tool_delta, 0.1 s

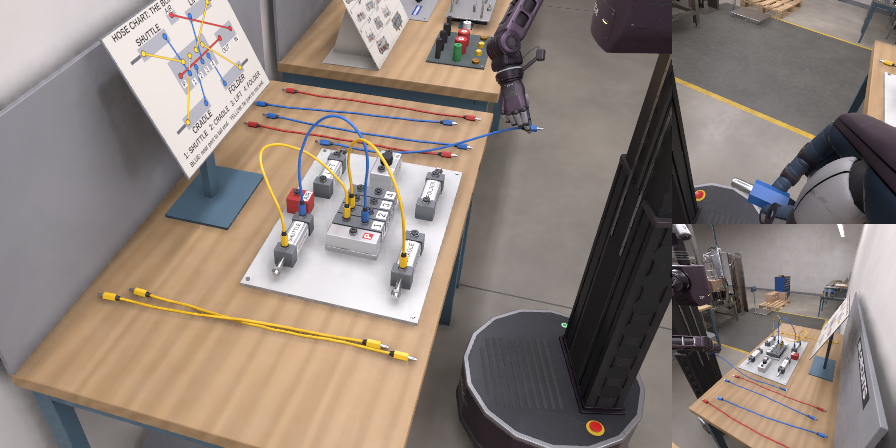R 461 847 1390, 45 89 -8, -27 5 -96, 1, tips 12 30 104, 13 50 104, 6 38 53, -9 36 47, -18 36 43. Base. Camera 1839, 0 64 77, 100 1 0

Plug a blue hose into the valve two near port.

R563509498498504496499t504529485i506473486m500500500r500500500l500500500 B500500500
